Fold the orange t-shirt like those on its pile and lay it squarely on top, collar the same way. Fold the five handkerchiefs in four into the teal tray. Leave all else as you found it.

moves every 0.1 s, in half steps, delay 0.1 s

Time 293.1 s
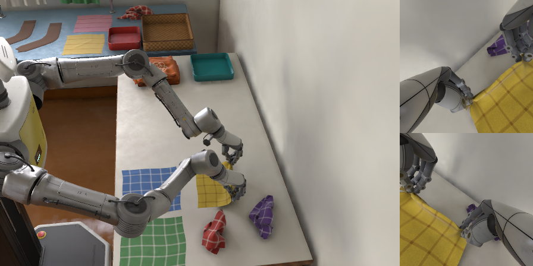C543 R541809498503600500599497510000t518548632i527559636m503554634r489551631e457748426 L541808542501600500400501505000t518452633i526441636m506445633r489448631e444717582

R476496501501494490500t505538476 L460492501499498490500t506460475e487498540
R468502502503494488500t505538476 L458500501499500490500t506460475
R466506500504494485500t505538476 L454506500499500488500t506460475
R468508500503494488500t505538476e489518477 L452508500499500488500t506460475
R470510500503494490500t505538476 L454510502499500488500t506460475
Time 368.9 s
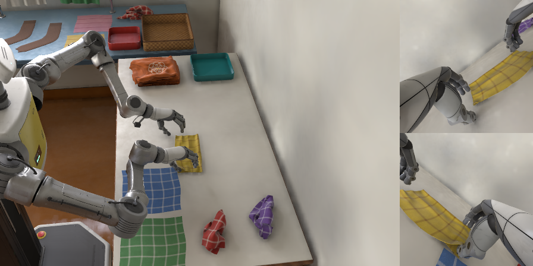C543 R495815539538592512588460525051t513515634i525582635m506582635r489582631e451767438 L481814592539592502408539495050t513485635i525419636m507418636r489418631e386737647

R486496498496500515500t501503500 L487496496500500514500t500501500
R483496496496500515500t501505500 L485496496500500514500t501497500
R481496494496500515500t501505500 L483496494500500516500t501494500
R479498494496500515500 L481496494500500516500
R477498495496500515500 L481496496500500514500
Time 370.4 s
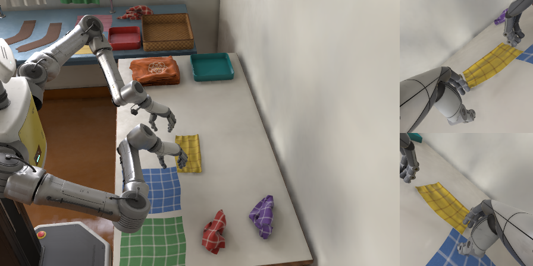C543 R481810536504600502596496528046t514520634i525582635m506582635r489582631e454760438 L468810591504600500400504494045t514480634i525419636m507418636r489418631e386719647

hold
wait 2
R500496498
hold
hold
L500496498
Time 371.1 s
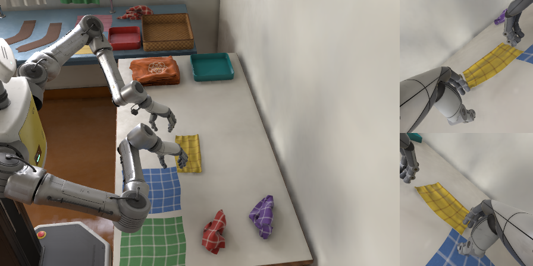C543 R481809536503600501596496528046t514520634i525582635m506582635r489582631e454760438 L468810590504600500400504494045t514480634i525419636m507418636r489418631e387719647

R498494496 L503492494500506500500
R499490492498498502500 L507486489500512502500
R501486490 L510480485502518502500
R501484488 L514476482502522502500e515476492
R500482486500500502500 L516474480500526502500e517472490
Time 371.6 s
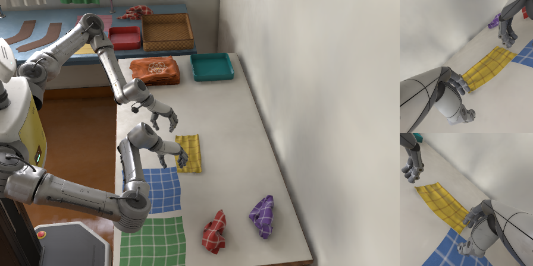C543 R481807535502600501596497529046t514520634i525582635m506582635r489582631e455758437 L470807588503600500400503505045t514480634i525419636m507418636r489418631e388717647

R500482486498498502500 L516476480500526502500e517474490
R499482488498498502500 L516480482500524502500
R501482488 L516486482500524502500
R503484488500498502500 L516490480500526502500
R500484486 L514494482500524502500
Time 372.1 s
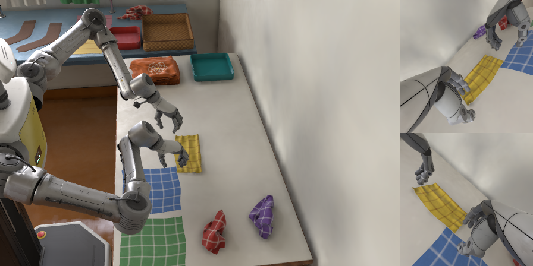C543 R482803532501600500595499530046t514520634i525582635m506582635r489582631e456756434 L475802583501600500404500529045t514480634i525419636m507418636r489418631e392710644

R500484486498498502500 L514496482500524500500
R500484486498498500500 L514498482500524500500
R502484486500498500500 L516498482500524500500
R502484486e502486486 L516498480500526500500
R502486486500498500500e503484488 L514500480500526500500
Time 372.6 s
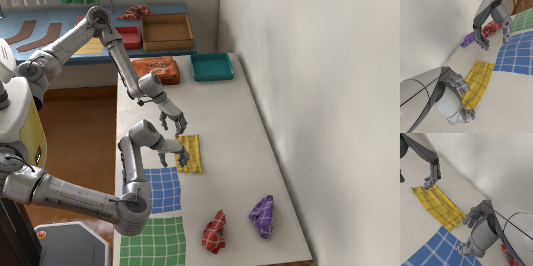C543 R482799528500600500595500532046t514520634i525582635m506582635r489582631e456753431 L479802579500600500414500550045t514480634i525419636m507418636r489418631e398706640

R502486486 L514500482500524500500
R502484486500498500500 L514498484500524500500
R502484486 L514498482500524500500
R502484484500498500500 L516498482500524500500
R504486483500496500500 L514498482500524500500
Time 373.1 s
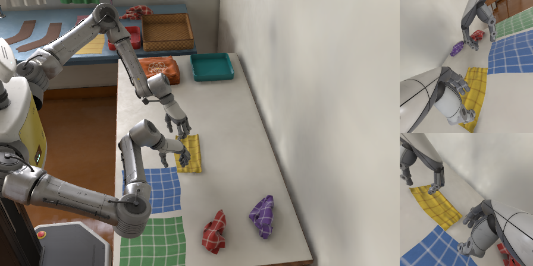C543 R483796525500600499594500533046t514520634i525582635m506582635r489582631e457750427 L483803574500600500428500570045t514480634i525419636m507418636r489418631e409697631

R504486485 L514498482502526500500
R502484486500498500500 L514498484502526500500e549476436
R504484485 L516498484500524500500e534502462
R502486486500498500500 L512502484500524500500e529516474
R502486486 L510504485500524500500e527518476
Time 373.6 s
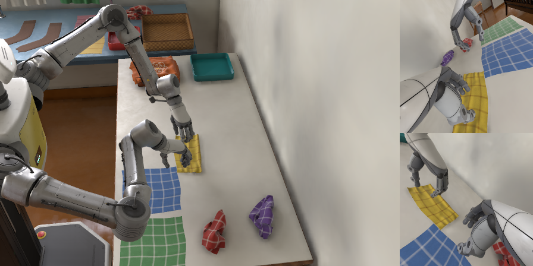C543 R485791521500600499593500536046t514520634i525582635m506582635r489582631e457747422 L489803570500600500449500586045t514480634i525419636m507418636r489418631e422689615

R504486485500498500500 L510502485500526500500e527520476
R504486485 L512502484500526500500e527522475
R504486485500498500500 L514504484500524500500e529524472
R504484485 L514508482500524500500e529534476
R504484487 L514512482500524500500e528538478
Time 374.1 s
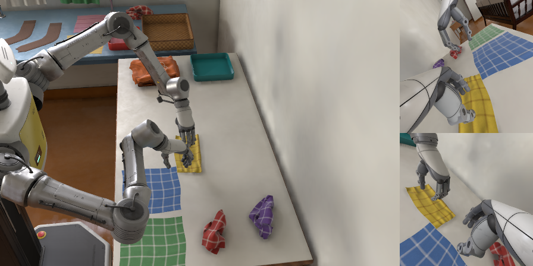C543 R486788517500600499593500537046t514520634i525582635m506582635r489582631e457745419 L492804566500600501469500595045t514480634i525419636m507418636r489418631e426693610

R504486487 L512520484500524500500e526546481
R504484487500498500500 L510524485500524500500e524554485
R504484487 L505530491500522500500e519554490
R504486487 L501532496500516500500e517558494
R505488489 L500534498500508500500e508558503
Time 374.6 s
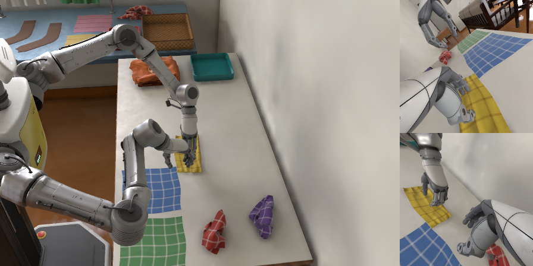C543 R488785514500600499592500538046t514520634i525582635m506582635r489582631e456741415 L495812563500600501492499600045t514480634i525419636m507418636r489418631e432706607

R503490492 L498532498e506550503
L498520500e504534501
Le504516498
R498498498
hold
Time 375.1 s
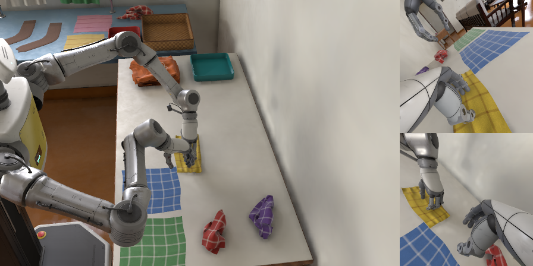C543 R489784513500600499592500538046t514520634i525582635m506582635r489582631e456741414 L495817563500600501493499600045t514480634i525419636m507418636r489418631e433712608

L498498498
L498500498
L498504498
L498504498
L498504498
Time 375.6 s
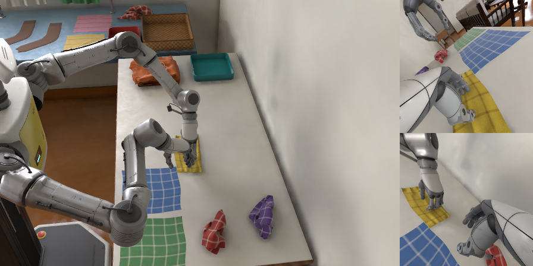C543 R489783513500600499592500538046t514520634i525582635m506582635r489582631e456740414 L495818563500600501493499600045t514480634i525419636m507419635r489418631e433713608

L498504500
L498506500
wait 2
Lt500499500i500502500m500502500r500502500
Lt501496500i500505500m500505500r500505500
Lt501492500i500509500m500508500r500508500
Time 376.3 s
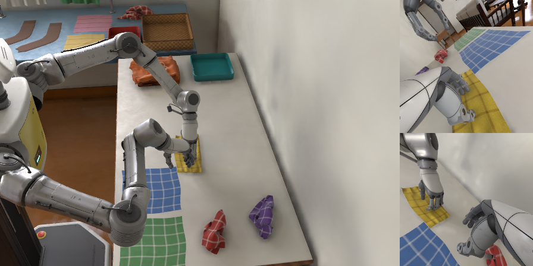C543 R489783513500600499592500538046t514520634i525582635m506582635r489582631e456741415 L496818563500600500493500600044t514480634i525419635m507419635r489418631e433713608

Lt502490500i500505500m500505500r500505500
Lt501497500i500505500m500505500r500505500
Lt500497500i500505500m500504500r500504500
L496506500t500494499i499505499m500502500r500505500
Lt502476493i498514496m500506498r500504500
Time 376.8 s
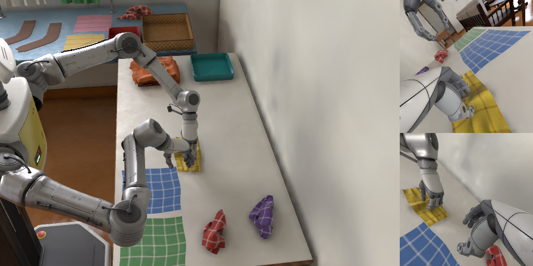C543 R489783513500600499592500538046t514520634i525582635m506582635r489582631e456741414 L496818563500600500493500600029t515472634i525426636m507427635r489427631e433713608

Lt505461483i497522492m499511495r500504500
Lt503468486r500503500
L496502500t500486494i499510497m500506499r500504500
R498498498 Lt499493498i500506499m500502501
L498504498t499499500i501504500m500500501r500503500
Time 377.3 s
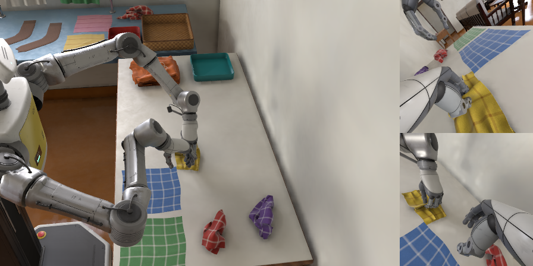C543 R489783513500600499592500538046t514520634i525582635m506582635r489582631e456741415 L495818563500600500493500600000t519452629i523437633m506436632r489433631e433713608

Lt498502501i501502500m500500501r500503500
L496506500t498504502i501501501r500503500
Lt498505502i500499501m500499501
Lt498506502i500497501
Li500497502r500501500
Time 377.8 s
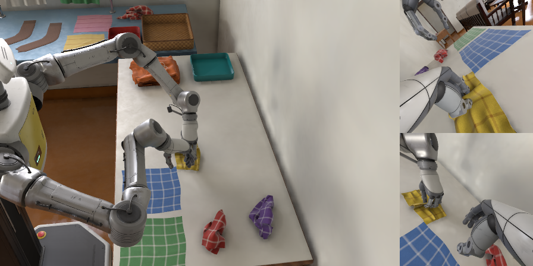C543 R489783513500600499592500538046t514520634i525582635m506582635r489582631e456741414 L496818563500600500493500600004t517458632i524439633m506436634r489438631e433714608

Lt499504502i501497502r500501500
Lt499502501
L496506500t500494498i500501499m500501500
L496504500t501486495i499506498m500505499r500501500
L496502500t501483493i499508497
Lt501486495m500504499
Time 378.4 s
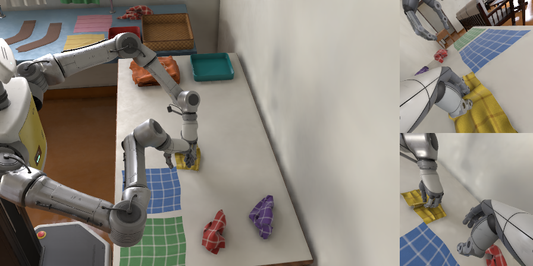C543 R489783513500600499592500538046t514520634i525582635m506582635r489582631e456741414 L496818563500600500493500600001t518456632i524440633m506437634r489439631e433714608

Lt501486495m500504499r500501500
Lt501486495
Lt501486494i499508497r500501500
Lt501485494i499509497m500505498r500501500
Lt501485494r500501500
Lt501485494
Lt501485494r500501500
Lt501485494
L498496498t501485494
L498490498t501485494
L498480500t501485494e498498502
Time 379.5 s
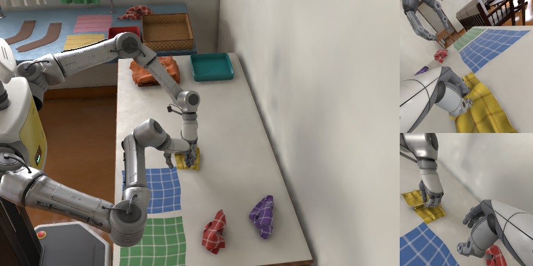C543 R489783513500600499592500538046t514520634i525582635m506582635r489582631e456741414 L496818563500600501493499600000t518455632i525440634m506439634r489442631e433713608

L498466500t501485494m500505499e495496509
L500456500t501485494e493494511
L500452500t501484494i498510497e495492509
L500454500500502502500t501484494r500501500e495494507
L502454500t501484493i498511496m500505498e495492505
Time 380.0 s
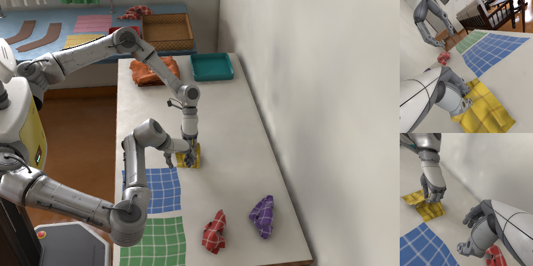C543 R489783513500600499592500538046t514520634i525582635m506582635r489582631e456740414 L496809563501600501493499600000t518455632i524439634m507440634r489442631e430709611

L504454500t501483493r500502500e497496504
L504454500t501483493e495498507
L504454501t501483493i499511496m499505498e498490500
L504454500t501483493
L506452499t501482493
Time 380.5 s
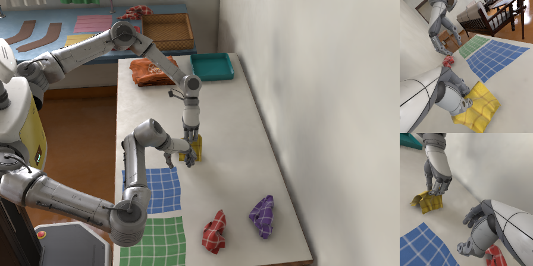C543 R489783513500600499592500538046t514520634i525582635m506582635r489582631e456740414 L497797563500600501493499600000t518456633i524440635m507440634r489444631e428706614

L506454499t501482493m500505498
L506456499t501482493i499512496
L506464499t502482493m500506498
L504472500t502482492r500501500
L500484500t502481492i497512495
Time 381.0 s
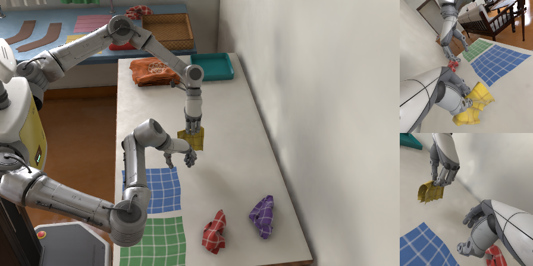C543 R489783513500600499592500538046t514520634i525582635m506582635r489582631e456740414 L499786564500600501493499600000t518456633i525440635m506440635r489444631e427699613

Lt502481492m500506497
Lt502481492r500501500
Lt502481492
Lt502481492
Lt502481492
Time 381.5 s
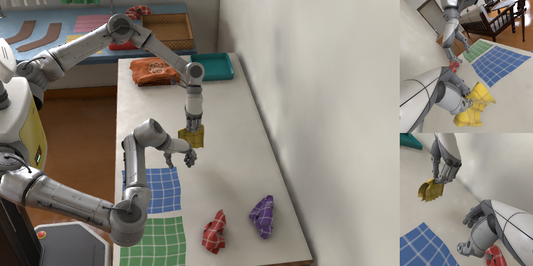C543 R489783513500600499592500538046t514520634i525582635m506582635r489582631e456740414 L500784564500600501493499600000t518456633i524440635m507441635r489445631e427698613

Lt502481492
Lt502481492
Lt502481492
Lt502481492
Lt502481492
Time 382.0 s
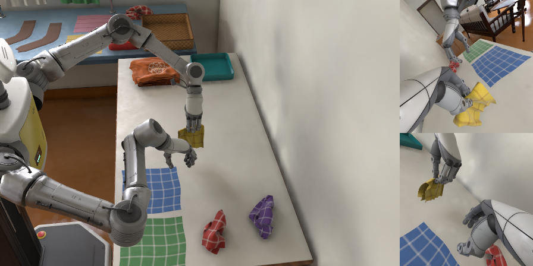C543 R489783513500600499592500538046t514520634i525582635m506582635r489582631e456740414 L500784564500600501494499600000t518456633i524440635m507441635r489446631e427698613

L498498498500498500500t502481492
L498496498498492498500t502481492
L500494502496486497500t502481492
L499494504494478497500t502481492
L499494506492472497500t502481492
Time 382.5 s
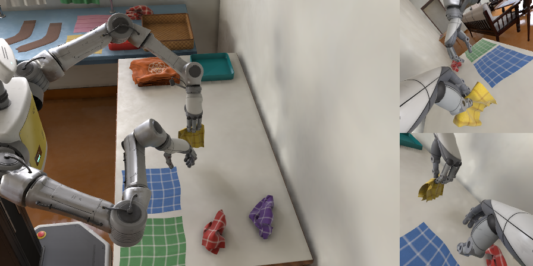C543 R489783513500600499592500538046t514520634i525582635m506582635r489582631e456740414 L500783564501600499488501599000t518456633i524440635m507441635r489446631e425698615

L499494506490472497500t502481492
L499494506489470495500t502481492
L499494506491470495500t502481492
L499494506491470495500t502481492
L500492504489470495500t502481492
